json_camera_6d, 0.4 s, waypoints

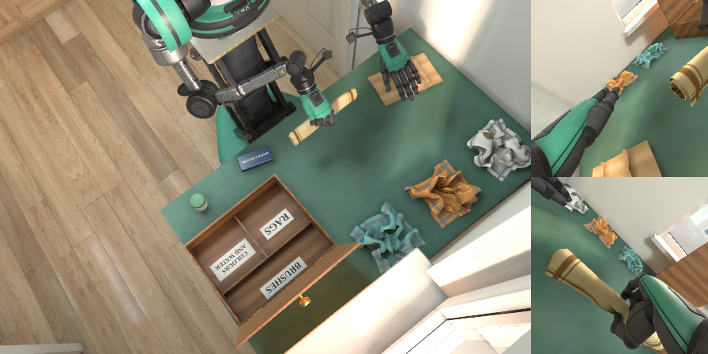R 174 -179 1394, 6 39 92, 61 72 -34, 2, tips 18 35 106, 19 59 107, 6 45 62, -10 43 56, -22 41 51. L 396 -309 1418, 19 44 88, -42 -77 48, 30, tips 56 -104 74, 27 -143 97, 4 -154 102, -18 -145 97, -40 -123 85. Base. Camera 2203, -12 -33 -93
{"right": {"position": [0.174, -0.179, 1.394], "rotation": [0.792, -0.579, 0.195, 0.608, 0.716, -0.345], "gripper": 0.002, "thumb": [0.018, 0.035, 0.106], "index": [0.019, 0.059, 0.107], "middle": [0.006, 0.045, 0.062], "ring": [-0.010, 0.043, 0.056], "little": [-0.022, 0.041, 0.051]}, "left": {"position": [0.396, -0.309, 1.418], "rotation": [-0.890, 0.454, -0.041, -0.416, -0.773, 0.479], "gripper": 0.030, "thumb": [0.056, -0.104, 0.074], "index": [0.027, -0.143, 0.097], "middle": [0.004, -0.154, 0.102], "ring": [-0.018, -0.145, 0.097], "little": [-0.040, -0.123, 0.085]}, "base": [0.000, 0.000, 0.000]}

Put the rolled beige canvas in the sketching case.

{"right": {"position": [0.174, -0.179, 1.394], "rotation": [0.792, -0.579, 0.195, 0.608, 0.716, -0.344], "gripper": 0.000, "thumb": [0.018, 0.041, 0.104], "index": [0.020, 0.054, 0.105], "middle": [0.006, 0.045, 0.062], "ring": [-0.010, 0.043, 0.056], "little": [-0.021, 0.041, 0.051]}, "left": {"position": [0.396, -0.309, 1.418], "rotation": [-0.890, 0.454, -0.041, -0.416, -0.773, 0.479], "gripper": 0.030, "thumb": [0.056, -0.104, 0.074], "index": [0.027, -0.143, 0.097], "middle": [0.004, -0.154, 0.102], "ring": [-0.018, -0.145, 0.097], "little": [-0.040, -0.122, 0.086]}, "base": [0.017, 0.000, -0.001]}
